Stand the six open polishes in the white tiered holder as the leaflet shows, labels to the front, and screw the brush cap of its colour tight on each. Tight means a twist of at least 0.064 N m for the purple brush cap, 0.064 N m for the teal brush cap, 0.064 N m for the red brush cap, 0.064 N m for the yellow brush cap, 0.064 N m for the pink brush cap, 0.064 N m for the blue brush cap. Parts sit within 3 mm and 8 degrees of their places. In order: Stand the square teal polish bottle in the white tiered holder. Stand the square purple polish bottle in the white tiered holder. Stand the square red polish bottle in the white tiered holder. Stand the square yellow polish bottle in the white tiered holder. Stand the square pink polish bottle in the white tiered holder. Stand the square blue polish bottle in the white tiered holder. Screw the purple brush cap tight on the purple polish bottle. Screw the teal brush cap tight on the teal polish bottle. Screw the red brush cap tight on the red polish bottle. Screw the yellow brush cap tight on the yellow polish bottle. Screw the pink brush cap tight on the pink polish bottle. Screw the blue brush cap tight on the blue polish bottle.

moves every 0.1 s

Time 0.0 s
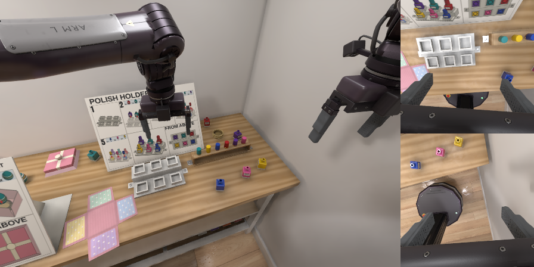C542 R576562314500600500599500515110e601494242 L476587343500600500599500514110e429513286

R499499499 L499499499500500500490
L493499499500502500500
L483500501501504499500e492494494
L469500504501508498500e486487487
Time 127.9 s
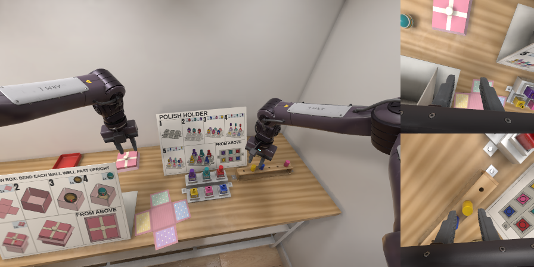C543 R562651363500600500419500558034e594547304 L430623358500600500595500531040e411532287

R500501499500496500500e496505503
hold
hold
R500506498
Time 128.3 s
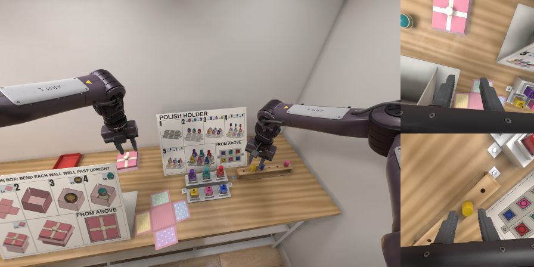C543 R562652363500600500415500552034e594548304 L430624358500600500595500531040e411532287

R499513498
R499516499
R499515499
R499509498
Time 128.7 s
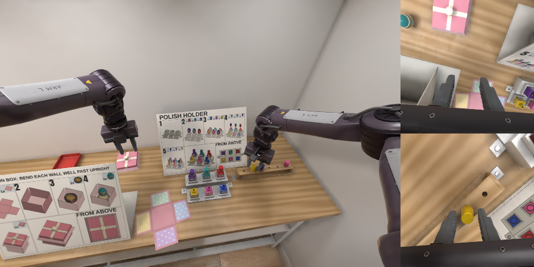C543 R562659363500600500415500552034e593552305 L430624358500600500595500531040e411532287

hold
hold
R500499498501500499466
hold
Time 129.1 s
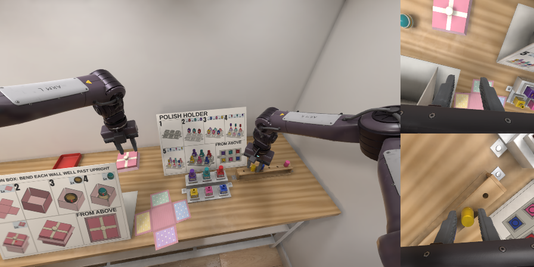C543 R562660363500600500415500552034e593552305 L430624358500600500595500531040e411532287

R500499499500500500500
hold
hold
hold
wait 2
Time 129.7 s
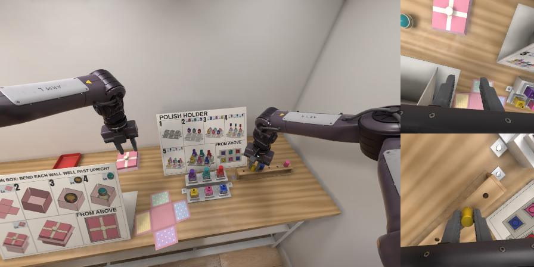C543 R562660363500600500415500552020e593552305 L430624358500600500595500531040e411532287

R499488499
R499476499500498500500
R497466498500488500500
R494462496500476500500
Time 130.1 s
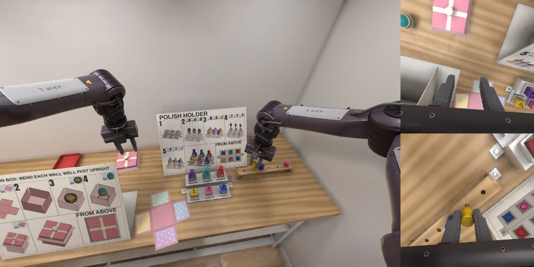C543 R562651363500600500411500545020e594547304 L430624357500600500595500531040e411532287

R486466493500465500500
R478474489499457500500e493487502
R471482487499454500500
R465487486500453500500
